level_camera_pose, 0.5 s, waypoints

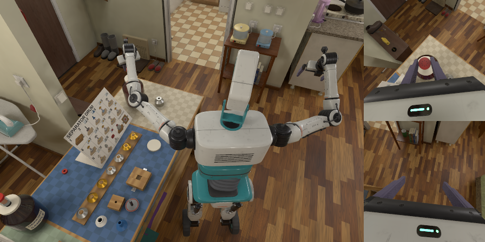R 790 924 1109, 17 85 49, 95 0 -32, 128. L -356 946 1228, -23 85 47, 90 0 45, 41. Camera 1269, 0 77 63, 100 0 0
R698731527517585549595500468128 L411737557477585547590500545041

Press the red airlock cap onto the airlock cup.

L411736557477585547590500545060
